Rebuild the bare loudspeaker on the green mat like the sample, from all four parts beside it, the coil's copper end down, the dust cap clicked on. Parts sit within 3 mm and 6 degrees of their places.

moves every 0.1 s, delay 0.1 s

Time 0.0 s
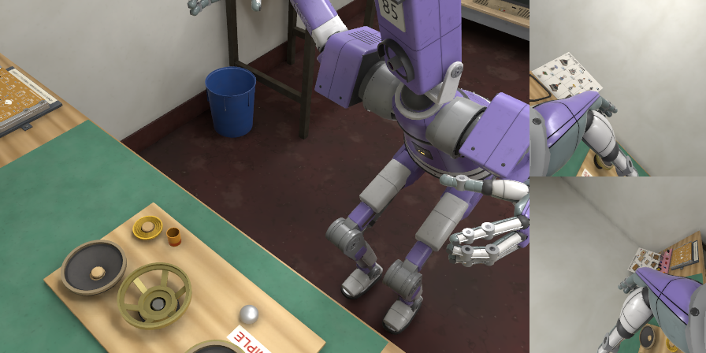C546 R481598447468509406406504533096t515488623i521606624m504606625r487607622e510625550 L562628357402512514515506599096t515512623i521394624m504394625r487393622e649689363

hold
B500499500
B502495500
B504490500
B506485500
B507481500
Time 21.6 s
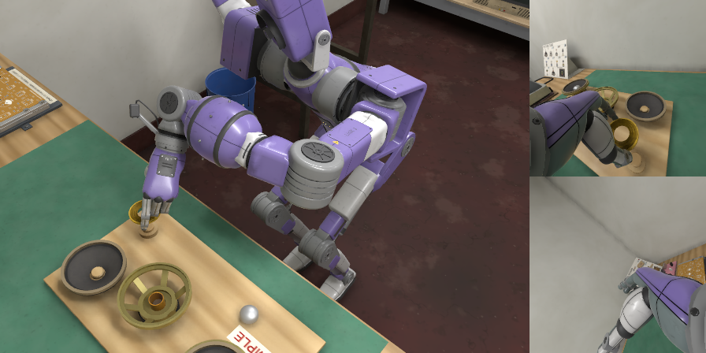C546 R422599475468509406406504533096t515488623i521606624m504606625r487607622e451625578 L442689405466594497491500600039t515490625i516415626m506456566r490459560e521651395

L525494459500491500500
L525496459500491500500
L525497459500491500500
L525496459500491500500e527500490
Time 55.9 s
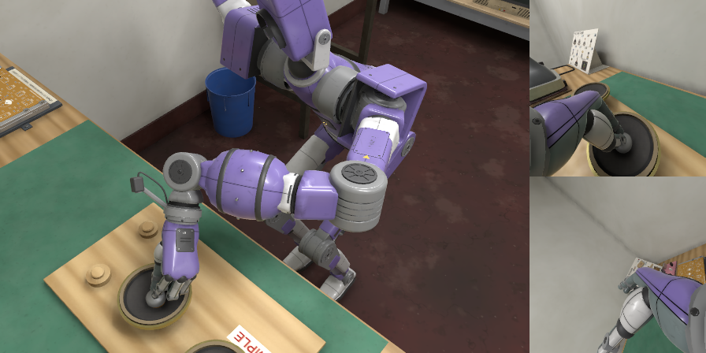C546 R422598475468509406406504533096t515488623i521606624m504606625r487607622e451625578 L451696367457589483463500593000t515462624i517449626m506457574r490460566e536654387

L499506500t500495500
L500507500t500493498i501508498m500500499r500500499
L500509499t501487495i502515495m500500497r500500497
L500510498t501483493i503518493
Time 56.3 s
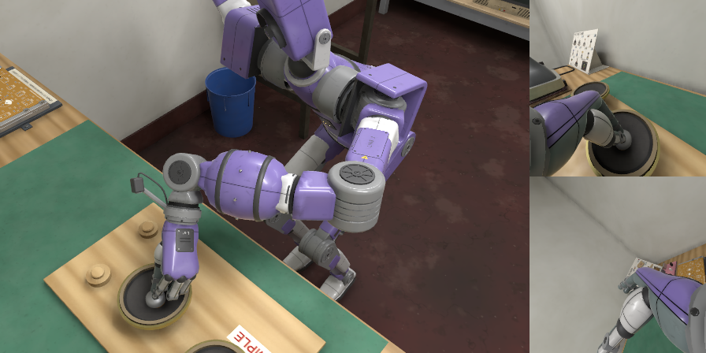C546 R422598475468508406406504533096t515488623i521606624m504606625r487607622e451625579 L450697368457589483464501593000t516460625i517450625m506457573r490460565e536655387

L500512498t501484494i503515494m500500497r500500497
L500513498i503515494m500500497r500500497
L500514498t500493498i501505498m500500497r500500497
Lt499495499i501503499r500499499
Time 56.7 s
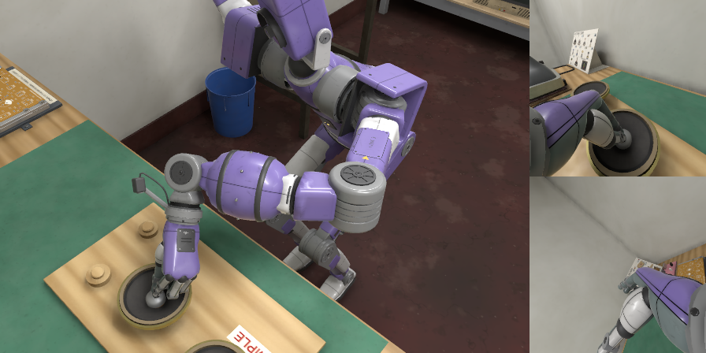C546 R423598476468508406406504533096t515488623i521606624m504606625r487607622e451625579 L451697368456588482464500593000t517460625i517450625m506457569r490460561e536655387

L499514497m500500501r500499501
Lt498495499i500503499m500500502r500500502
Lt498497499i500501500m500500503r500500503
Li500501500m500500503r500501503
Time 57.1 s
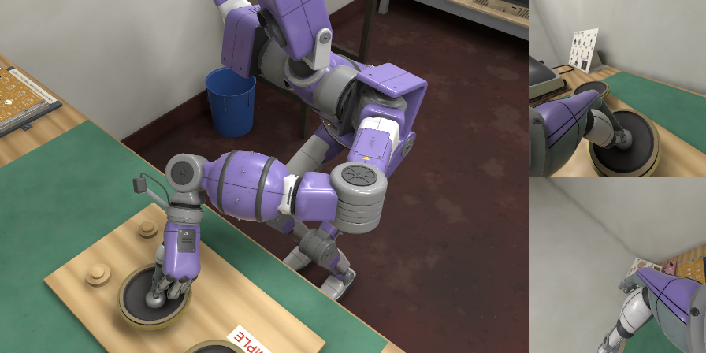C546 R423598476468508406406504533096t515488623i521606624m504606625r487607622e451625578 L451697368456588483464500593000t517460625i517450625m506457570r490459562e536656387

Lt499486495i502512495m500500501r500500501
Lt500480493i503519492m500500497r500500497
L498511498r500500497
L498501498m500500497r500500497
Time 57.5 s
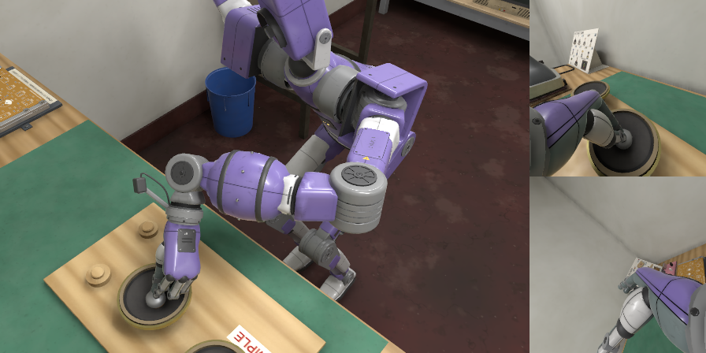C546 R423598476468508406406504533096t515488623i521606624m504606625r487607622e451625578 L451697368457588483464500593000t517459625i517449625m506457569r490459562e536656387

L499488497t499484494i502515494
Re500501500 L500473498500500500500t499501499i499498500m500500501r500500501e501485503
L508461503499500502500t498527501i497473502m500500505r500500504e508481502
L522458509497500506500t499534500i497466501m500500506r500500505e527483497
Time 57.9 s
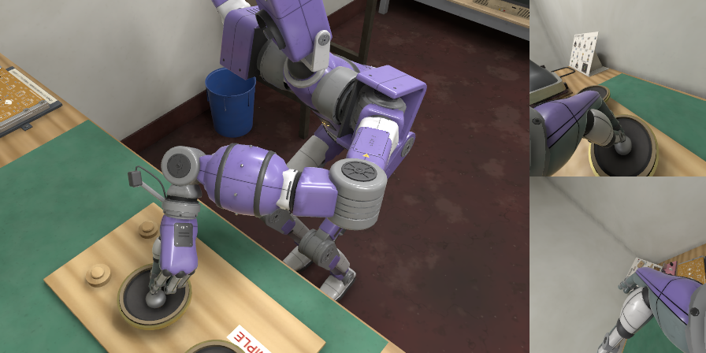C546 R422599475468509406406504533096t515488623i521606624m504606625r487607622e451625578 L452687368457588483463500593000t515464625i516443627m506457570r490460562e537651388

L535460514496500510500t500531499i499469499r500500504e541486494
L542462516496500511500i500483498e546488495
L539467515496500510500t500507499
L529477511497500508500
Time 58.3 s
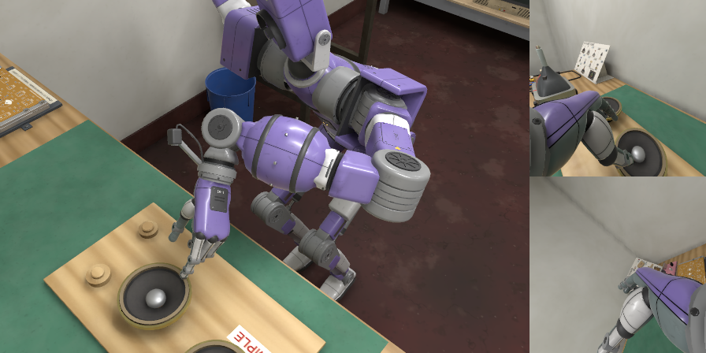C546 R422598475468508406406504533096t515488623i521606624m504606625r487607622e451625578 L467671374444580477464501593046t515495624i515411626m506457574r490460566e554646386

L519485507499500505500
L509493503500500502500
hold
hold
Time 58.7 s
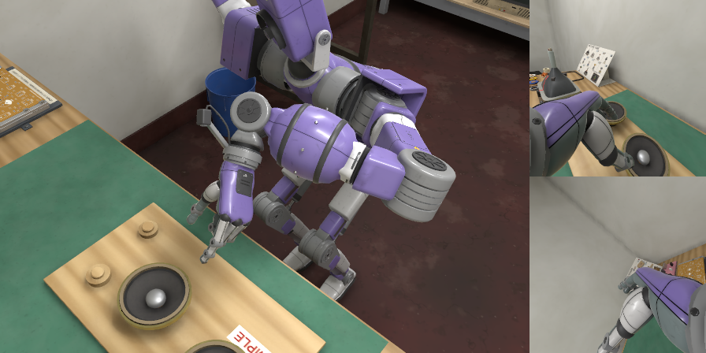C546 R422598475468509406406504533096t515488623i521606624m504606625r487607622e451625578 L471667375440577476464501593048t515496624i515411626m506457574r490460566e560646386

hold
hold
hold
hold
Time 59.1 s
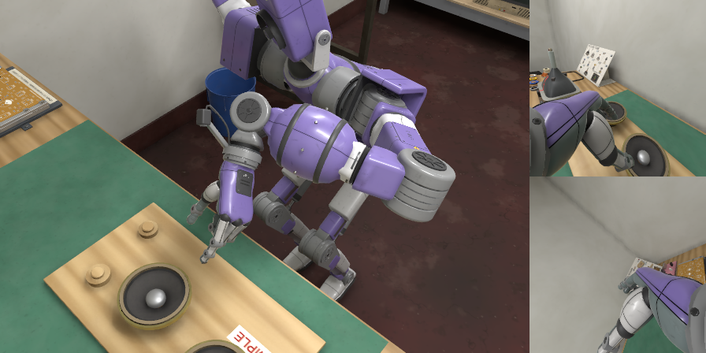C546 R422598475468509406406504533096t515488623i521606624m504606625r487607622e451625578 L471667375440577476464500593048t515496624i515411626m506457574r490460566e560646386

hold
hold
hold
hold
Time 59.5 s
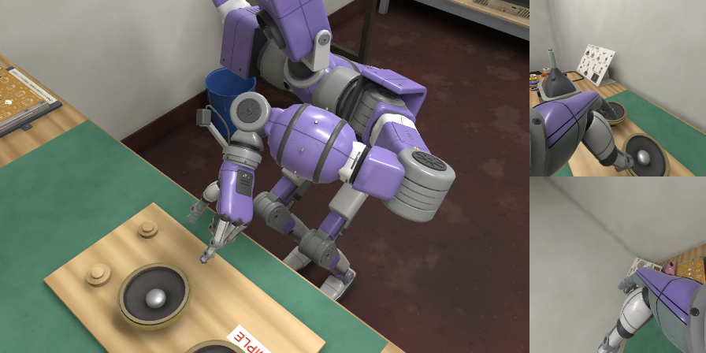C546 R422598475468509406406504533096t515488623i521606624m504606625r487607622e451625578 L471667375440577476464500593048t515496624i515411626m506457574r490460566e560646386

done
